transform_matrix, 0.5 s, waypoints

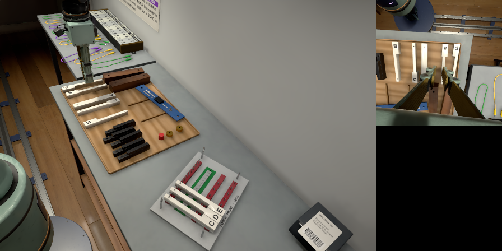R 496 302 100, 0 -3 -100, 19 98 -3, 20. Base. Camera 142 -604 732, 55 48 -69, 74 -66 13
matrix: -0.982 0.190 0.002 0.496 0.190 0.981 -0.032 0.302 -0.008 -0.031 -0.999 0.100; gripper: 0.020
base: 0.000 0.000 0.000

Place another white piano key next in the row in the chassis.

matrix: -0.986 0.168 -0.001 0.495 0.168 0.986 -0.006 0.367 0.000 -0.006 -1.000 0.069
